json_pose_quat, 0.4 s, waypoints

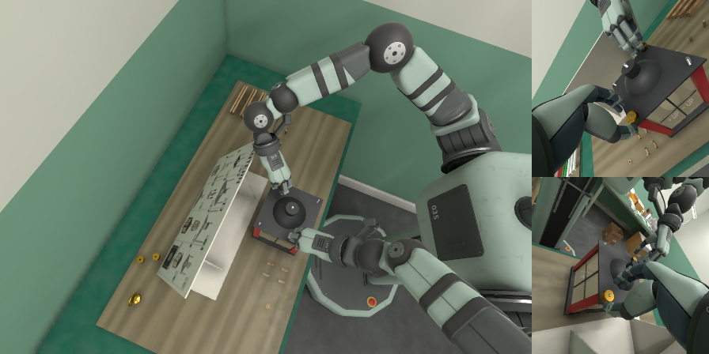R 495 -124 205, -4 6 -100, -53 84 7, 34, tips 12 15 104, 20 62 105, 6 63 105, -8 33 53. L 421 36 204, 6 -2 -100, -94 34 -7, 34, tips 13 -16 104, 20 -62 105, 6 -63 105, -8 -33 53. Base. Camera 572 147 880, -6 -38 -92, -100 -5 8
{"right": {"position": [0.495, -0.124, 0.205], "rotation": [0.011, 0.277, -0.960, -0.034], "gripper": 0.034, "thumb": [0.012, 0.015, 0.104], "index": [0.020, 0.062, 0.105], "middle": [0.006, 0.063, 0.105], "ring": [-0.008, 0.033, 0.053]}, "left": {"position": [0.421, 0.036, 0.204], "rotation": [0.018, -0.574, 0.818, -0.027], "gripper": 0.034, "thumb": [0.013, -0.016, 0.104], "index": [0.020, -0.062, 0.105], "middle": [0.006, -0.063, 0.105], "ring": [-0.008, -0.033, 0.053]}, "base": [0.000, 0.000, 0.000]}

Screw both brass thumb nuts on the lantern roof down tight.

{"right": {"position": [0.494, -0.126, 0.205], "rotation": [0.011, 0.265, -0.963, -0.036], "thumb": [0.013, 0.016, 0.104], "index": [0.020, 0.063, 0.105], "middle": [0.006, 0.062, 0.105], "ring": [-0.008, 0.034, 0.055]}, "left": {"position": [0.420, 0.034, 0.205], "rotation": [0.030, -0.796, 0.605, -0.019], "gripper": 0.035, "thumb": [0.013, -0.015, 0.104], "index": [0.020, -0.063, 0.105], "ring": [-0.008, -0.034, 0.055]}}
